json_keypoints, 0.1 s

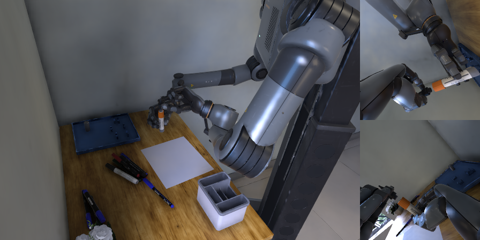R 436 6 92, -27 96 -10, 96 27 -5, 12, tips 17 31 123, 25 59 125, 6 60 125, -14 43 56. L 425 20 189, 92 40 2, -37 86 -36, 6, tips 17 -29 124, 25 -60 125, 6 -44 67, -13 -41 59. Base. Camera 306 766 625, 6 -83 -56, -99 -11 5
{"right": {"points": [468.9, -109.0, 103.7, 420.9, 1.6, 92.9, 452.0, 10.2, 91.3], "thumb": [17.0, 30.7, 123.4], "index": [24.6, 59.2, 125.2], "middle": [5.6, 60.0, 124.9], "ring": [-13.6, 43.0, 56.3]}, "left": {"points": [315.2, -28.1, 186.9, 420.4, 31.0, 184.5, 430.0, 8.6, 193.8], "thumb": [16.8, -29.5, 123.6], "index": [24.6, -59.9, 125.2], "middle": [5.6, -44.2, 66.8], "ring": [-13.4, -41.4, 59.5]}, "base": [0.0, 0.0, 0.000]}

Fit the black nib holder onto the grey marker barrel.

{"right": {"points": [468.9, -109.0, 103.8, 426.8, 3.3, 92.6, 446.1, 8.6, 91.7], "thumb": [19.1, 47.1, 118.3], "index": [23.7, 49.1, 122.0], "middle": [5.6, 55.4, 122.8], "ring": [-13.5, 43.0, 56.2]}, "left": {"points": [315.9, -30.7, 184.1, 422.7, 25.0, 181.7, 430.1, 7.5, 188.0], "thumb": [17.8, -34.4, 122.5], "index": [24.7, -55.2, 123.9], "middle": [5.6, -44.1, 66.2], "ring": [-13.6, -42.1, 58.7]}, "base": [0.2, 0.0, 0.000]}
